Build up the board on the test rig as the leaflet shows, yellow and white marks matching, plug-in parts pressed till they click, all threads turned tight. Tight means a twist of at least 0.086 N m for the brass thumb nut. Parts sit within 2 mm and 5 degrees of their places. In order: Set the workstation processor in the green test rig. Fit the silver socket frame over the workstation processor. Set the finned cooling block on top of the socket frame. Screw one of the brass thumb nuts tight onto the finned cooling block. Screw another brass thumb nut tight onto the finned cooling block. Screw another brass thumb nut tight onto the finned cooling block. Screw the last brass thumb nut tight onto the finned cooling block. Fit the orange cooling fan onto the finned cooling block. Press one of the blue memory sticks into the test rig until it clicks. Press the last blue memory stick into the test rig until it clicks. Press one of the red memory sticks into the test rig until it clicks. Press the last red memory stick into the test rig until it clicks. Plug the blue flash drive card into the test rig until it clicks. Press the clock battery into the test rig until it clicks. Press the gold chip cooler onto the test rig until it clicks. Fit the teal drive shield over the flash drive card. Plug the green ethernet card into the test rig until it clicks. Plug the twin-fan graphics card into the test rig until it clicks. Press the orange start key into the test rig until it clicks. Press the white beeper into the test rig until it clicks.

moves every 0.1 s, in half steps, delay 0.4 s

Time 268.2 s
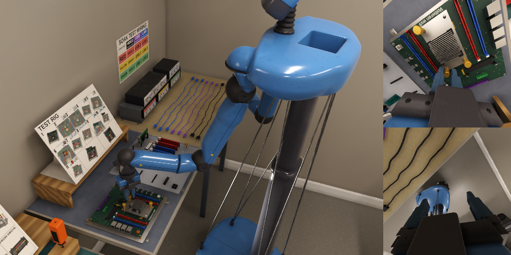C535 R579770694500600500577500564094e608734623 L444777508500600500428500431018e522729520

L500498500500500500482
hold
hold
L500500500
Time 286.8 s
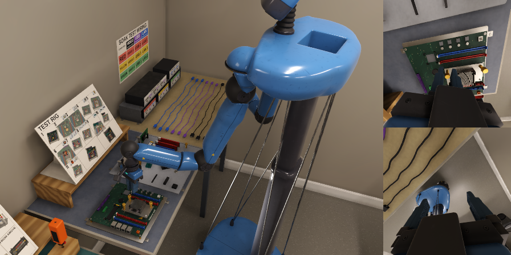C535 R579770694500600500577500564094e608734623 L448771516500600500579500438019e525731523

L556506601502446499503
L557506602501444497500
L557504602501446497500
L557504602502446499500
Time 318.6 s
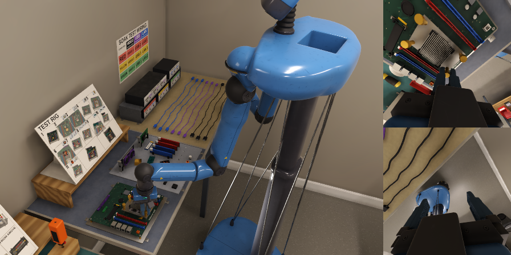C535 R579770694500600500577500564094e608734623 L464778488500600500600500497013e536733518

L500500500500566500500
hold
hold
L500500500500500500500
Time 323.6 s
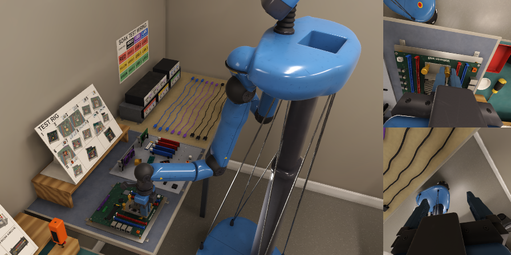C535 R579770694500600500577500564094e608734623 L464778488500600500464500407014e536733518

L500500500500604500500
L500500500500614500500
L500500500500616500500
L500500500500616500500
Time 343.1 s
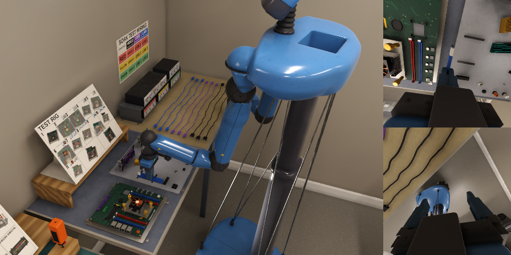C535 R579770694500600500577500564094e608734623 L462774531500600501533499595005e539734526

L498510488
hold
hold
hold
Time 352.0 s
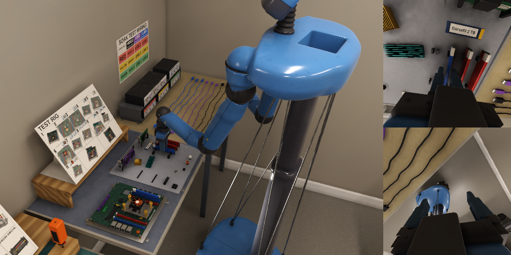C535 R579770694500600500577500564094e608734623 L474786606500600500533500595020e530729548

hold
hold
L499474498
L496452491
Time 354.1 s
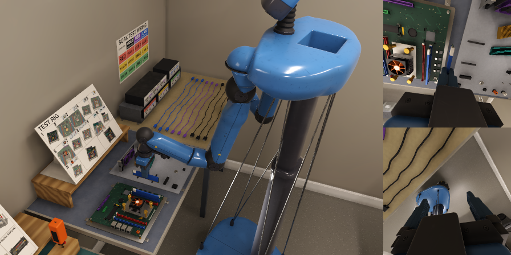C535 R579770694500600500577500564094e608734623 L458766529498600501533500595005e535733526

L477518391500500494500
L481534411
L485546433499500498500
L490542457
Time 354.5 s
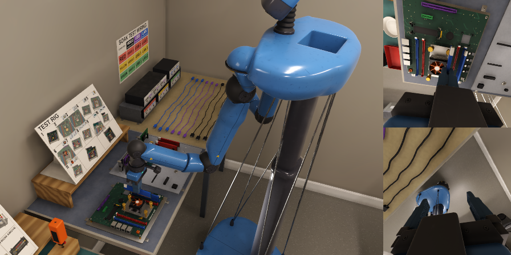C535 R579770694500600500577500564094e608734623 L451764499497600500533501595005e525730517

L494532474
L498518488
hold
hold
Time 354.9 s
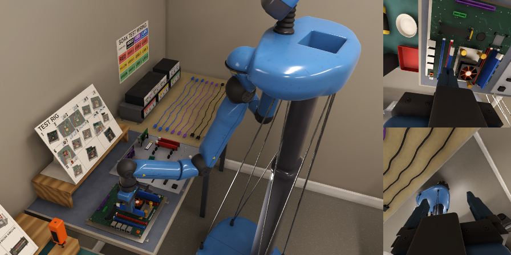C535 R579770694500600500577500564094e608734623 L448772481501600501533499595005e520728511

hold
hold
hold
hold
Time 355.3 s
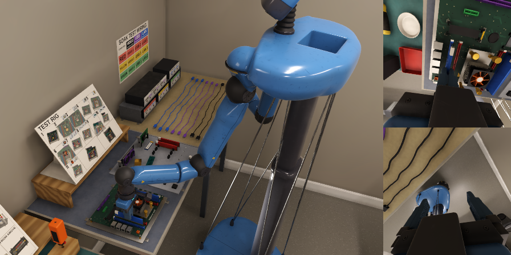C535 R579770694500600500577500564094e608734623 L447775479500600500533500595005e519728511

L500510500
L500520500
L500520500
L500516500
L500512500
L500510500
L500508500
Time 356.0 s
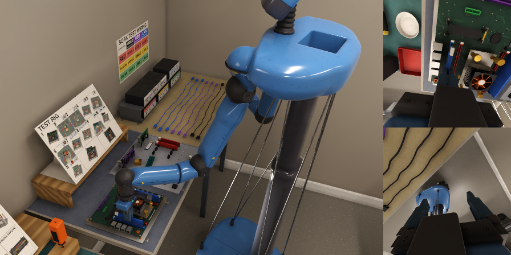C535 R579770694500600500577500564094e608734623 L447779479500600500533500595005e520728511

hold
hold
hold
L500510500
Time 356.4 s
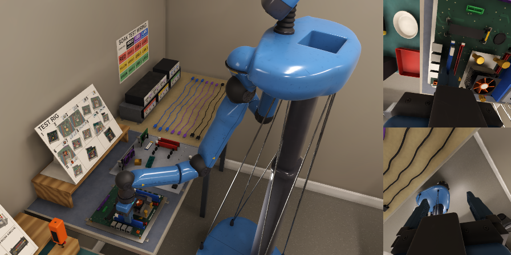C535 R579770694500600500577500564094e608734623 L447781479500600500533500595005e520728511

L500518500
L500526500
L500532500
L500536500
L500540500
L500542500
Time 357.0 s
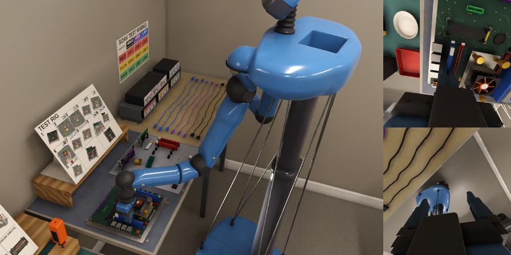C535 R580770695499600500577501564094e608734623 L447781479500600500533500595005e520727511

L500540500
L500532500
L500524500
L500516500
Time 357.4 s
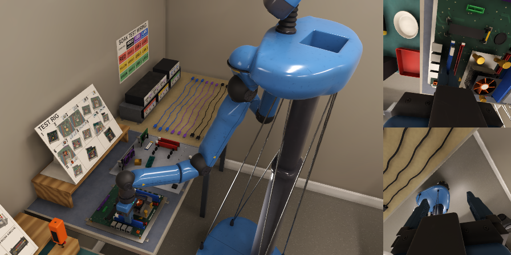C535 R581770695499600500577501564094e608734623 L447781479500600499533501595005e519727511

L500510500
L500506500
L500504500
hold
L500502500
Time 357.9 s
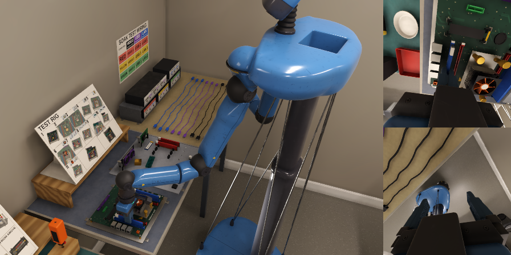C535 R580770695499600500577501564094e608734623 L447781479500600500533500595005e520728511

hold
hold
L500500500
L500498500
hold
L500496500
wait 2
L500496500500500500510
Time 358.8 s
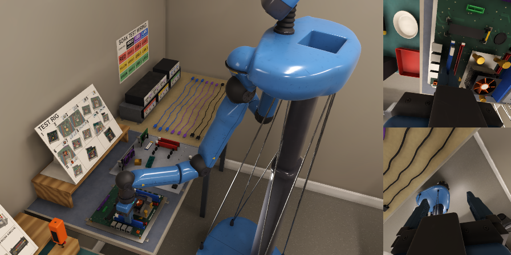C535 R579770694500600500577500564094e608734623 L447781479500600500533500595005e520728511

L500496500500500500508
hold
hold
hold
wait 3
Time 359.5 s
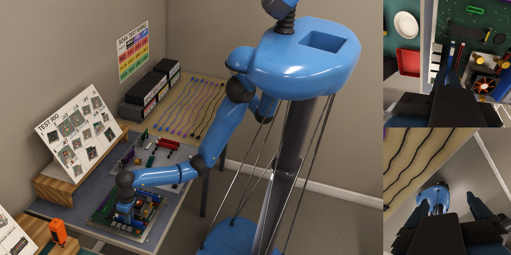C535 R579770694500600500577500564094e608734623 L447780479500600500533500595013e520728511

L501476504
L503452514
L512446547
L520452585
L525472608
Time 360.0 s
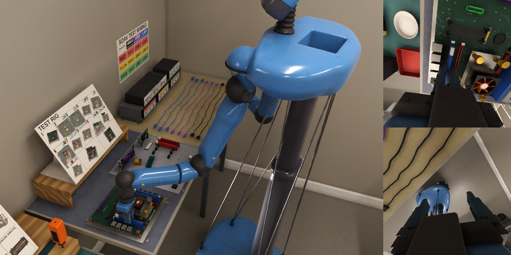C535 R579770694500600500577500564094e608734623 L447780479500600500533500595013e520728511

L527492620500500500503
L528502627
L527504625502500499504
L529506624
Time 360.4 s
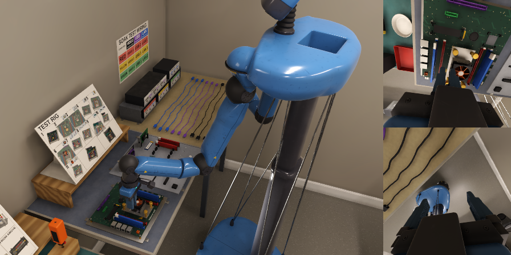C535 R579770694500600500577500564094e608734623 L451769496500600500533500595013e525730517

L529508624
L527508625
L527508625
L528506627
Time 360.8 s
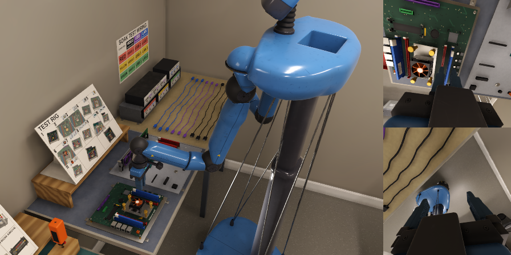C535 R579770694500600500577500564094e608734623 L457769523500600499533501595017e534733525

L529508626502498499503
L527508625
L526508623
L526510623
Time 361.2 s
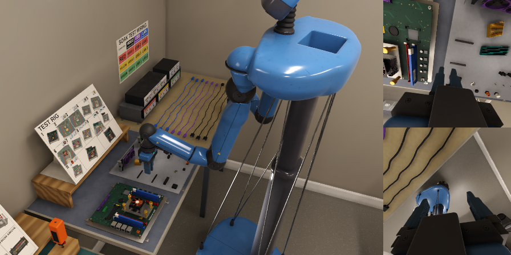C535 R579770694500600500577500564094e608734623 L463771551500600499533501595017e537733529

L525512621
L525510621
L526510617
L523508605
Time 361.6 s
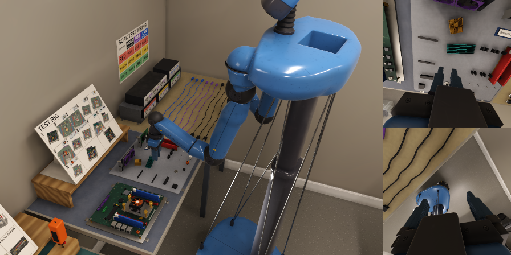C535 R579770694500600500577500564094e608734623 L469773578500600499532501595020e534732536

L520506591
L515506571
L511504550
L506502526
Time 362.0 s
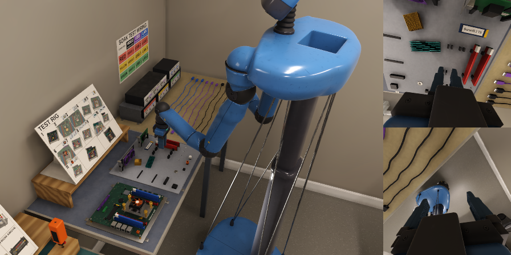C535 R579770694500600500577500564094e608734623 L474775600500600499532501595020e531730544

hold
hold
hold
hold
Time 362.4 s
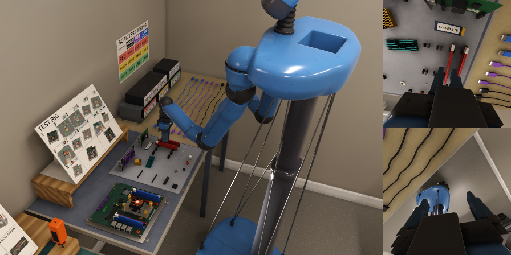C535 R579770694500600500577500564094e608734623 L477776615500600500532500595020e528727554

hold
L500516500
L502530499
L501532497
L499528498
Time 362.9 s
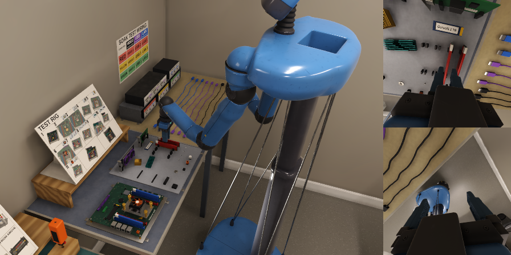C535 R579770694500600500577500564094e608734623 L477776615500600500532500595020e528727554

L500526500
L500522500
L502514499
hold
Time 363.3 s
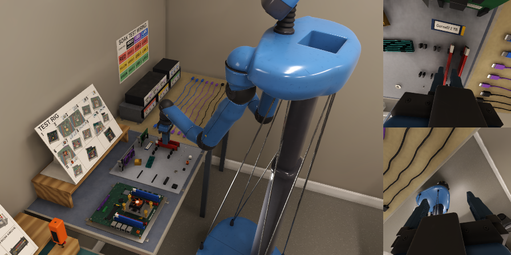C535 R579770694500600500577500564094e608734623 L477782614500600500532500595020e528727553

hold
hold
L500498500500502500480
hold
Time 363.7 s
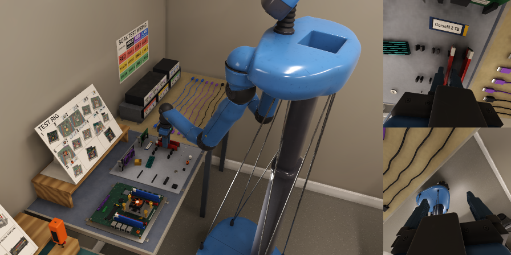C535 R579770694500600500577500564094e608734623 L477786614500600500532500595020e528727553

L500500500500500500500
L500500500
hold
hold
hold
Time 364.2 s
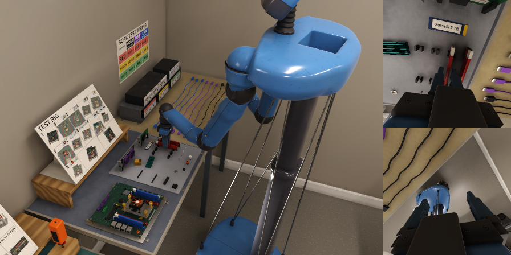C535 R579770694500600500577500564094e608734623 L477786614500600500533500595016e529727553

hold
L499474498
L498452490
L491452454
L485466416
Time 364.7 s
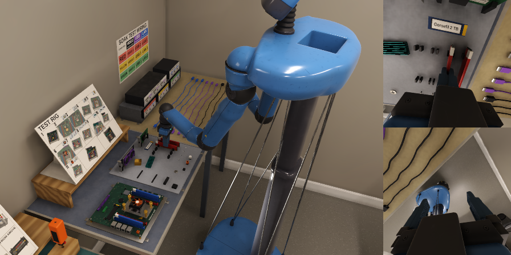C535 R579770694500600500577500564094e608734623 L477786615500600500532500595005e529727553

L481476389
L478484378
L478488376
L478488376
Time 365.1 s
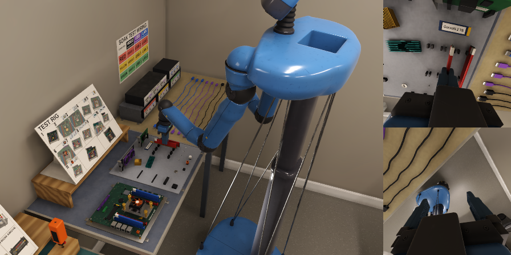C535 R579770695500600500577500564094e608734623 L476777608500600500532500595005e529728551

L478488376
L478488376
L478488376
L476490376
